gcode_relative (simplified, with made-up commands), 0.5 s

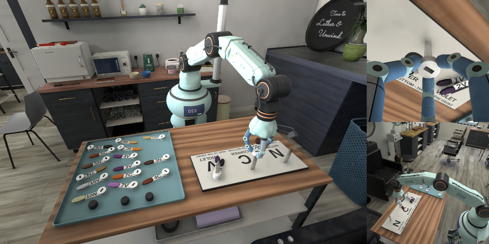R 667 88 113, 0 0 -100, 13 -99 0, 24, tips 0 -19 146, 18 11 146, -17 11 146. Base. Camera 1097 -277 567, -83 16 -53, 21 98 -3

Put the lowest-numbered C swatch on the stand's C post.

G91 G1 X0.1 Y0.0 Z-24.8 A0.0 B0.0 C0.0 S9.3
